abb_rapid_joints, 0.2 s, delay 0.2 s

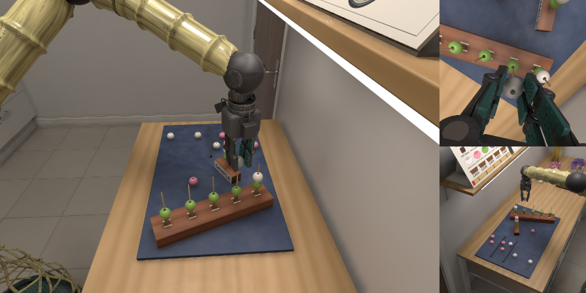R joints 128 12 -82 102 54 -68 35, 380 -815 217, 0 0 -100, 65 -76 0, 26. Torso joints 610. Base. Camera -141 -918 647, 77 23 -59, 29 -96 0
MoveAbsJ [128.4,12.2,-81.8,102.2,54.4,-68.5,34.7], vmax, fine, tool0;
g_MoveTo 26.0;
Set_torso [609.8];
Set_base [0.0,0.0,0.0];

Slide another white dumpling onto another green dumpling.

MoveAbsJ [126.7,13.1,-79.8,103.2,56.7,-66.2,33.5], vmax, fine, tool0;
g_MoveTo 20.3;
